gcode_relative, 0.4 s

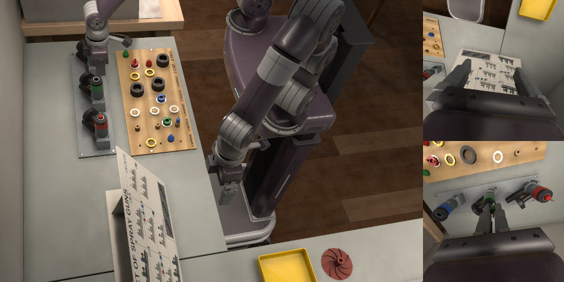R 530 -167 209, 0 1 -100, 0 100 1, 12. L 283 365 358, 0 0 -100, 0 100 0, 94. Base. Camera 563 840 1315, -25 -51 -82, -96 22 15

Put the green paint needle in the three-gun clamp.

T1 G91 G1 X13.5 Y-11.8 Z-18.6 A0.0 B0.0 C0.0 S8.4
T2 G91 G1 X0.2 Y-0.4 Z0.1
